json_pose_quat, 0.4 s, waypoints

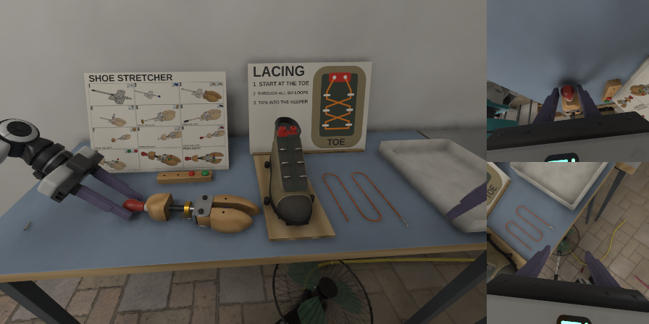R 387 -352 144, 33 -11 -94, -78 -59 -20, 88. L 512 313 26, 1 -70 -71, 100 1 0, 45. Base. Head 4 36. Camera 158 7 426, 81 6 -58, 8 -100 0
{"right": {"position": [0.387, -0.352, 0.144], "rotation": [0.027, -0.875, 0.452, -0.172], "gripper": 0.088}, "left": {"position": [0.512, 0.313, 0.026], "rotation": [0.272, 0.651, 0.656, -0.267], "gripper": 0.045}, "base": [0.000, 0.000, 0.000], "head": [0.076, 0.620]}

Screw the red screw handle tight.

{"right": {"position": [0.412, -0.266, 0.173], "rotation": [0.045, -0.950, 0.254, -0.179]}, "left": {"position": [0.515, 0.328, 0.076], "rotation": [0.280, 0.660, 0.668, -0.197]}}
